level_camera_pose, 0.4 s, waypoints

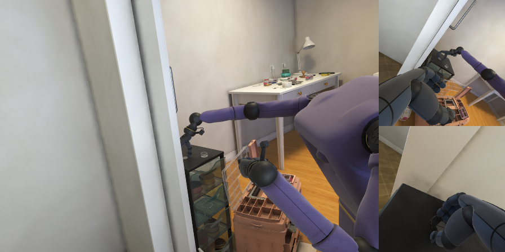R -89 482 1251, 2 100 0, -94 2 -34, 32, tips 17 16 105, 26 63 107, 7 63 107. L 186 371 832, 60 25 76, 80 -20 -57, 45, tips 16 -10 106, 26 -71 107, 7 -71 107. Camera 1142, -3 25 97, 99 13 0
R478621563502600500406502466032t500500500i500500500m500500500 L547593458560525576580480443045t500500500i500500500m500500500

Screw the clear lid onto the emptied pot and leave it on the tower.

R486610564501600500412501453017t501503500i500498499m500499500
